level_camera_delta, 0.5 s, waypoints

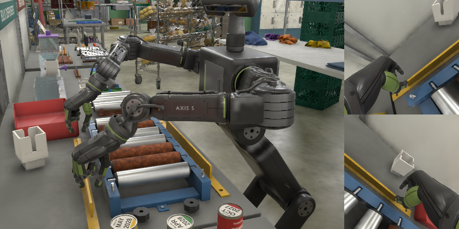R -311 431 1119, -7 100 -3, -89 -7 -44, 11, tips 16 28 124, 15 64 125, 7 43 68, -10 42 60, -22 40 54. L -195 432 765, -8 100 -1, 98 8 18, 11, tips 15 -29 124, 15 -65 125, 7 -44 68, -10 -41 60, -22 -41 54. Base. Camera 1457, 0 32 95, 100 0 0

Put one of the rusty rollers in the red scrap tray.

R572434547505441493499t499501500i500500500m500500506r500498506l500499504 L607415451500541491499t500500500i500501500m499500506r500500505l501501505 B500500500
